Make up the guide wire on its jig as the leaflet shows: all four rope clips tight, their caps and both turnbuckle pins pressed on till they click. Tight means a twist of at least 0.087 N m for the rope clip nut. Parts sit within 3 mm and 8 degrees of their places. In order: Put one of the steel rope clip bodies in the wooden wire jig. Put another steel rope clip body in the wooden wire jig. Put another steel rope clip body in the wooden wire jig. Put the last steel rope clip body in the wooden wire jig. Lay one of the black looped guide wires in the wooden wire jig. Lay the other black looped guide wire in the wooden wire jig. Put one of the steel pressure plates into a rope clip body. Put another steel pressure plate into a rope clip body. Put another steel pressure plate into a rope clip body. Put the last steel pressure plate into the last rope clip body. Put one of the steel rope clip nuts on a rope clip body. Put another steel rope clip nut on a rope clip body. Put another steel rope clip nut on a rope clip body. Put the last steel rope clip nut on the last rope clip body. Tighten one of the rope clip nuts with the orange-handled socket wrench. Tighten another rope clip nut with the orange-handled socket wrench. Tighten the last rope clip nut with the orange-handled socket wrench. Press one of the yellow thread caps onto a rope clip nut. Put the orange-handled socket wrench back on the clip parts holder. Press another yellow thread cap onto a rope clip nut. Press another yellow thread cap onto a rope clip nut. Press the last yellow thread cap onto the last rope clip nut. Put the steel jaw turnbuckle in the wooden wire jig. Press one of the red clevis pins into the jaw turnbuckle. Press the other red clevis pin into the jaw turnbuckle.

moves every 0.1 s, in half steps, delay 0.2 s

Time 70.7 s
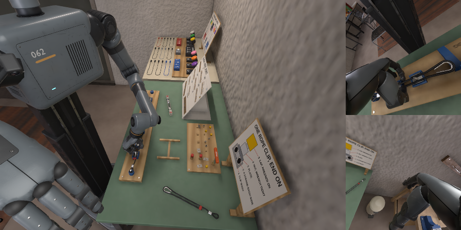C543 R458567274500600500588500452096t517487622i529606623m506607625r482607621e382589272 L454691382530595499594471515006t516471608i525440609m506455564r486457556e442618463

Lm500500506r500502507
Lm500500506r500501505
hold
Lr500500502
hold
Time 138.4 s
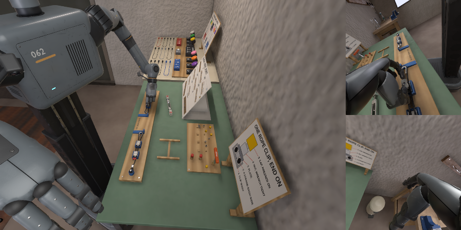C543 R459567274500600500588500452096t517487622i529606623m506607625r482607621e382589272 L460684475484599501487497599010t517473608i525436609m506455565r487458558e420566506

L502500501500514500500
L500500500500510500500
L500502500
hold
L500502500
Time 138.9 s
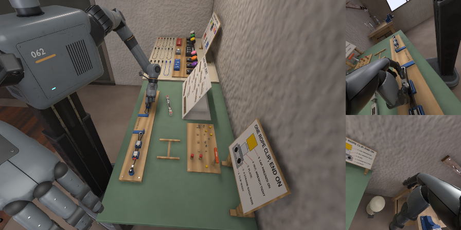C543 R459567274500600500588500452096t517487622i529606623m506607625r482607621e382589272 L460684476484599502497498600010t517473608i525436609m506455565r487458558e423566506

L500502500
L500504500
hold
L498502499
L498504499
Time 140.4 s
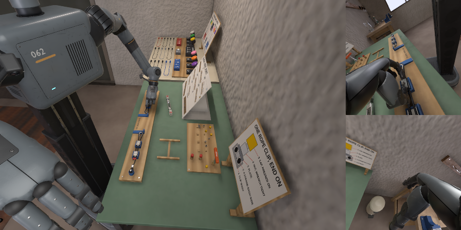C543 R458567274500600500588500452096t517487622i529606623m506607625r482607621e382589272 L460689476484599502498498600010t517473608i525436609m506455565r487458558e423571505

hold
Lt500498499i500502499
Lt500500499i500501500
Lt500501500i500499500
Lt500502500i500498500
Lt500503501i500497500
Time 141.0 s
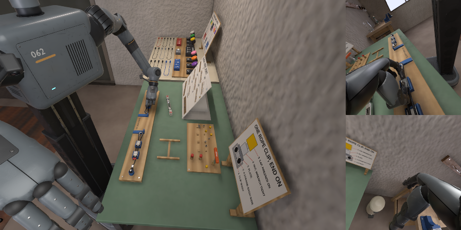C543 R459567274500600500588500452096t517487622i529606623m506607625r482607621e382589272 L460690476484599502498498600011t517473607i525436609m506455565r487458558e423571505

Lt500502500i500497500m500501503r500501503
Lm500500506r500501505
Lm500500506r500501506
Lm500500506r500501505
Lr500500504
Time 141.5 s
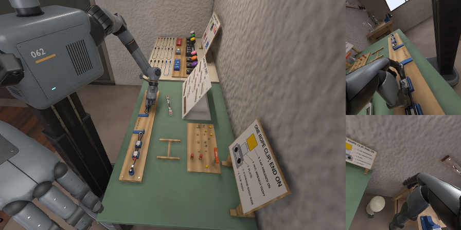C543 R459567274500600500588500452096t517487622i529606623m506607625r482607621e382589272 L460690476484599502498498600015t517476608i526433609m506456571r487459563e423571505

hold
Lm500500501
hold
Le511494502
Le530480506
L501500498e549472506
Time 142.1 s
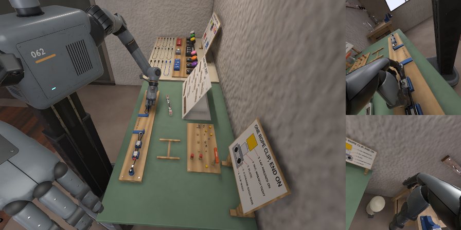C543 R459567274500600500588500452096t517487622i529606623m506607625r482607621e382589272 L460690476484599502498498600015t517475608i526433609m506456574r487459566e423571505

Le553470504
Le545472501
Le544474499
Le548476496
Le548478494
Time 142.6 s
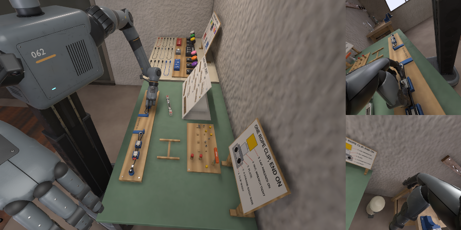C543 R459567274500600500588500452096t517487622i529606623m506607625r482607621e382589272 L461690475484599502497498600015t517475608i526433609m506456575r487459566e437563506

Le543482493
L502496501t500502500i500497500e539482493
L500478500t500508501i501491500e527470496
L504460498t500513505i501486505e518456498
L518454488503494499500t499516511i501483512
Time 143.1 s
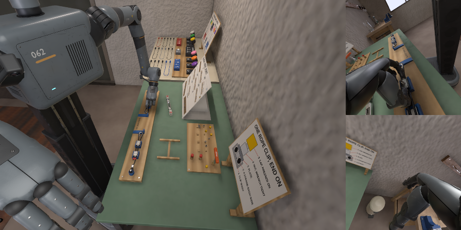C543 R459567274500600500588500452096t517487622i529606623m506607625r482607621e382589272 L461689476484599502497498600017t517477608i526431609m506456575r487459566e447557504

L539456478507484497500t499516514i501484515
L553472468509476497500t500518511i501483510
L563486463512470496500t501516504i501487504
L569494459513466495500t501512499i501491500
L567498461513466495500t500508498i500493499
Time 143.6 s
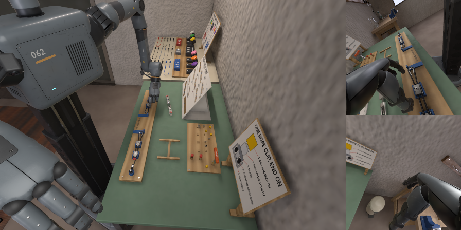C543 R458567274500600500588500452096t517487622i529606623m506607625r482607621e382589272 L468680472485599505487493599051t516499623i528407624m506456575r487459566e451547503

L566498463513466495500
L569498462515466496500
L567498461515466496500
L567498461513466495500
L568498464513466495500
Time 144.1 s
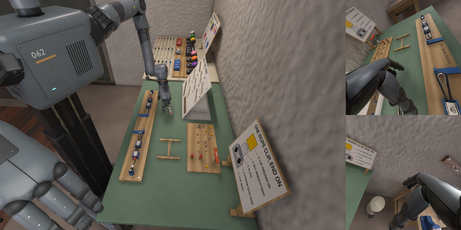C543 R458566274500600500588500452096t517487622i529606623m506607625r482607621e382589272 L488679460485598515453480586071t517513622i529395624m506456575r487459566e453550502

L569498462515466496500
L569498462516466494500
L569498462514466493500
L569498462513466495500
L568498464515468496500
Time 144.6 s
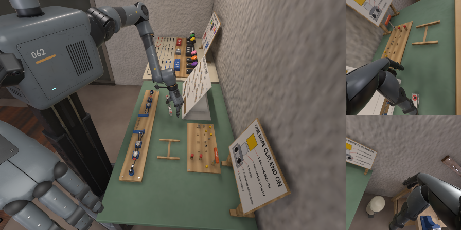C543 R459567274500600500588500452096t517487622i529606623m506607625r482607621e382589272 L506678450484596523428473564071t517513622i529395624m506456575r487459566e456562501

L569498462516468494500
L568500464516468494500
L562504465512472496500
L553508468509478497500
L531516482507486497500
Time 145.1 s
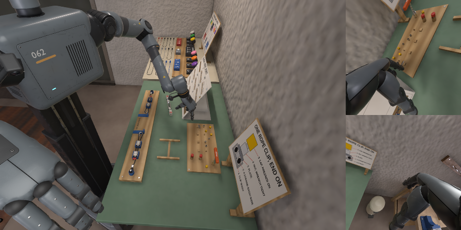C543 R459567274500600500588500452096t517487622i529606623m506607625r482607621e382589272 L524678441479593530411469535071t517513622i529395624m506456575r487459566e462581492

L513522495504494498500
L502516501501498498500
hold
L499500502
hold
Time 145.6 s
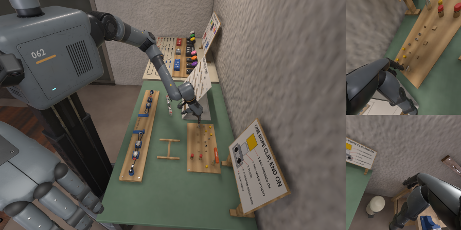C543 R459567274500600500588500452096t517487622i529606623m506607625r482607621e382589272 L530682437477592531408469525071t517513622i529395624m506456575r487459566e464587487

hold
L499480497
L500460493497498498500
L501456488491492492500
L501462481483486486500
